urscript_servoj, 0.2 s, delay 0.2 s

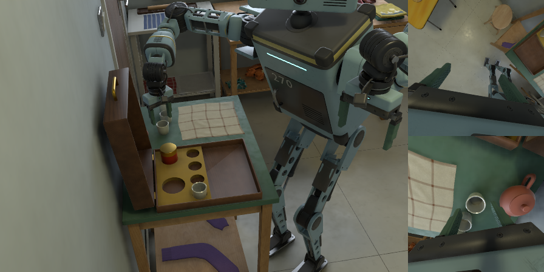R joints 123 72 -116 112 -94 73 -48, 427 -393 75, -1 0 -100, 100 -3 -1, 66. L joints 27 121 19 109 128 -98 27, 354 416 404, 0 0 -100, 0 -100 0, 110. Torso joints 432. Base. Camera 1104 803 998, -47 -64 -60, -78 63 -6
servoj([2.1480, 1.2525, -2.0262, 1.9590, -1.6325, 1.2810, -0.8395]) # right
rq_move(102) # right
servoj([0.4722, 2.1202, 0.3367, 1.9096, 2.2258, -1.7137, 0.4686]) # left
rq_move(0) # left
set_torso([0.432])
set_base([0.000, 0.000, 0.0000])

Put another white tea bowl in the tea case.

servoj([2.1327, 1.2185, -2.1100, 1.9287, -1.6638, 1.1827, -0.8282]) # right
servoj([0.4810, 2.1221, 0.3402, 1.9054, 2.2299, -1.7208, 0.4676]) # left
set_torso([0.430])
set_base([0.000, 0.000, 0.0002])
